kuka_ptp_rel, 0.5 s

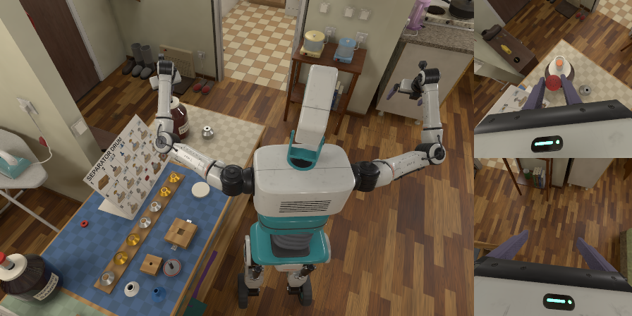R joints 76 73 -35 83 -114 101 18, 510 -586 345, 49 -18 -85, -35 -94 0, 128. L joints 90 57 -49 68 -123 99 23, 596 551 353, 48 22 -85, 41 -91 0, 41. Torso joints 397. Camera -570 243 1269, 63 -2 -77, -4 -100 0

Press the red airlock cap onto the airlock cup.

R: PTP_REL {A1 0.01, A2 0.03, A3 0.01, A4 0.07, A5 0.02, A6 0.03, A7 0.04}
L: PTP_REL {A1 6.40, A2 -13.20, A3 -3.51, A4 -24.73, A5 -5.80, A6 -8.37, A7 -8.69}
L: GRIP(30.8)
